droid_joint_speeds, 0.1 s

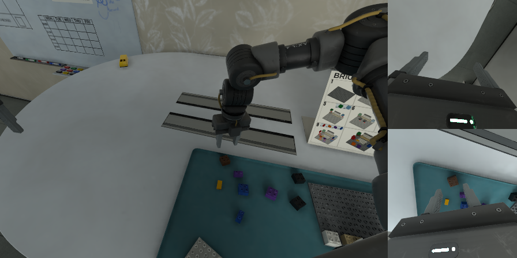R joints 109 32 -115 109 -71 10 -11, 500 -238 108, 0 0 -100, -6 -100 0, 50. L joints 148 38 -133 116 -70 38 -138, 448 320 307, 0 0 -100, -90 43 0, 110. Torso joints 932. Base. Camera 127 -21 581, 69 -18 -70, -25 -97 0

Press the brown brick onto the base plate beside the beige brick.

[-0.16, 0.04, -0.03, 0.09, 0.07, -0.20, 0.04, 0.54, 0.02, 0.01, 0.02, 0.05, 0.00, 0.00, 0.04, 0.00, 0.001, 0.000, 0.000, 0.00]
